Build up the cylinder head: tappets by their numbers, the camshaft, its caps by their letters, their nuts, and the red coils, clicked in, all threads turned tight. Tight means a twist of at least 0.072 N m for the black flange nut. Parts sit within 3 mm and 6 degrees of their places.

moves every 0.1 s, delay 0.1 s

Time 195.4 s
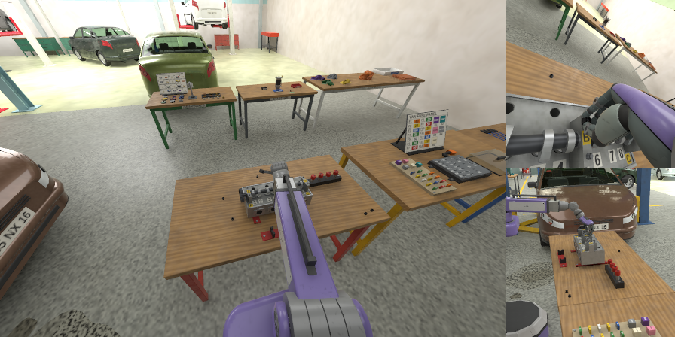C542 R532676421500600500534500594001t515541621i524559622m505555621r492528565l483531557e528625369

R502500501500525499500m501493497r499500498
R502500501500525500500
R502500501499526500500
R502500501499526500500
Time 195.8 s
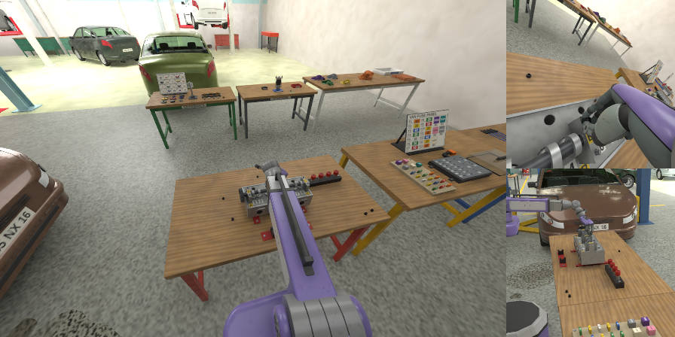C542 R532676421500600501567499574002t515541621i524559622m506557622r492528564l483531557e519625374

R503500501500525500500t508523488m499491496
R501500500500497500500
hold
Rt510524487i498487496m500494497
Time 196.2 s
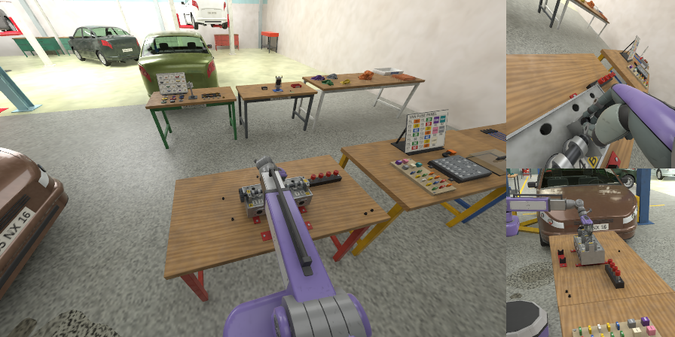C542 R532676421500600500576500565002t514541621i523561623m505555621r492528564l483531557e517625375

Ri498485495m501498499
Rt508523487i497484495m501503501
R501500500
hold
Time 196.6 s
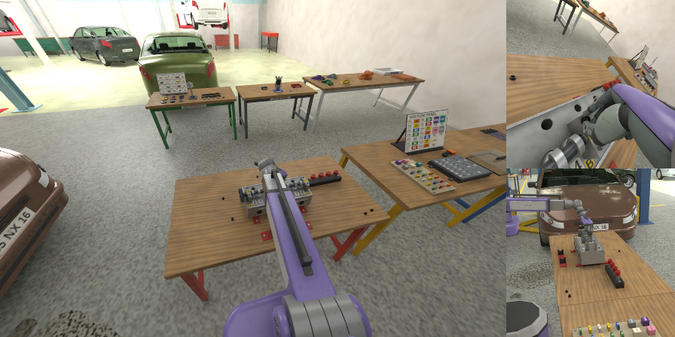C542 R532676421500600500574499567000t515542621i524562623m505551619r492528564l483531557e517625375

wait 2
R500500502500501500500t506519490i498484495
R500499502500502500500t503509496i499493498m500501500r500500499
Rt501500500i500501500m500501500r500500501l500501500
R500497502499499500500t500499500r499500500l499500500
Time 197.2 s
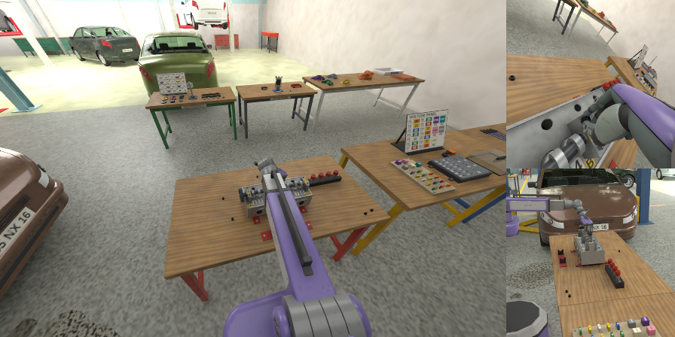C542 R532676421500600501575499566001t515542620i523563623m506551619r492528564l483531557e517625375

R500488503499497500500i500501500m500502501r500500499l500499500
R498479506500496500500t501500499i500501500m500503501r500500499l501500500
R494484514500493500500t501499500i500502500m500504501l501500500
R490496523500489500500t500491501i500506500m500509502r500500504l500501504
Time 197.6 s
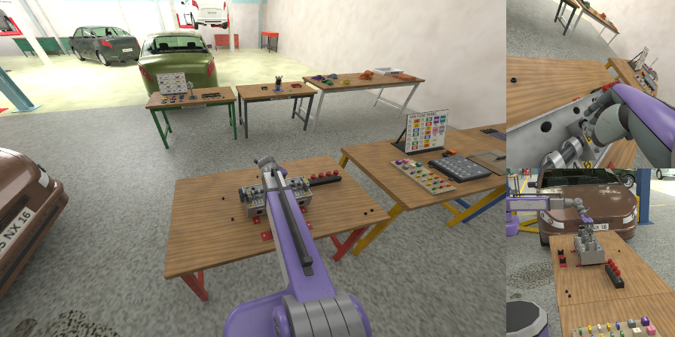C542 R531672422501600500574499568003t515540620i523565623m505552619r492528564l482531557e517621375

R486510532500484501500t500487501i500509500m501514503r499502509l500500505
R483518537500482501500t499485501i501511500m501516503l500501510
R482522539500481500500t500489501m501512502r499502508l500501507
R482524539501481500500i500503500r500501503
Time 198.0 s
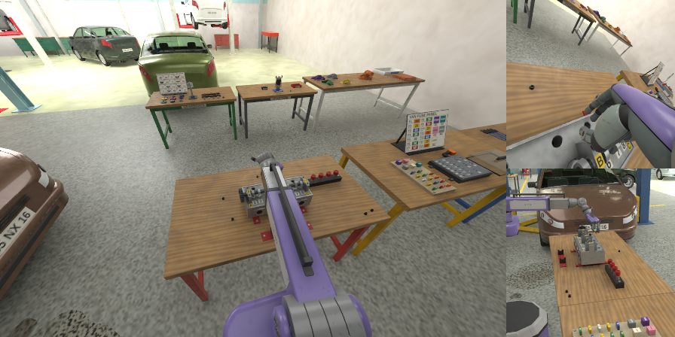C542 R525675436500600499557500582030t515527622i523575623m506568622r491530573l482531564e516625387

R482525539501480501500t500497500i500499500r500501503l500501502
R483525538501480501500i500498500m500501500r500501502l500501502
R483526539500480501500i500497500l500501502
R483527539500481500500i500497500r500500501l500500504
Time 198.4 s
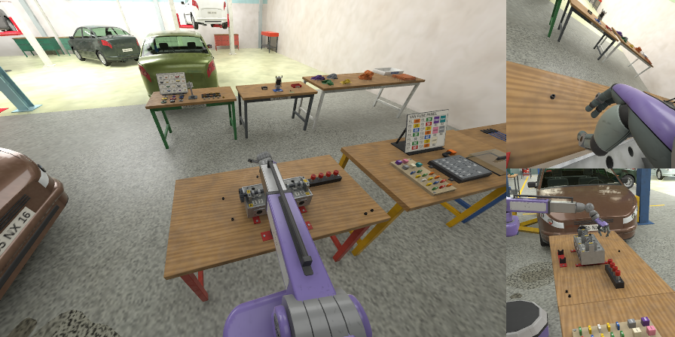C542 R518686452500600500532500595036t515523622i524576623m507573623r491531577l482533567e515634401

R482529539501481500500
R482531538501481501500
R483535536501482501500
R484537534501483501500
